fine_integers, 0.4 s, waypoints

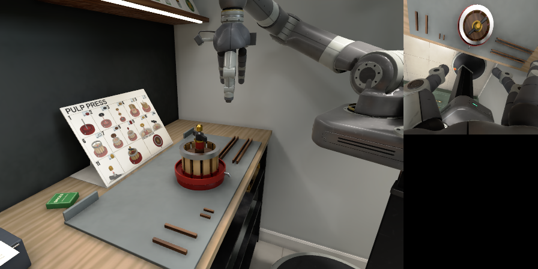R 352 290 322, 0 0 -100, 63 -77 0, 99, tips 0 -62 176, 30 125 157, 0 60 178, -30 124 157. Base. Camera -89 778 429, 71 -61 -35, -65 -76 -2
35227,29035,32223,29574,10559,7,9950,0,-6240,17607,3034,12454,15703,0,6040,17820,-3034,12428,15719,0,0,0

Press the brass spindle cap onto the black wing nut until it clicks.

done
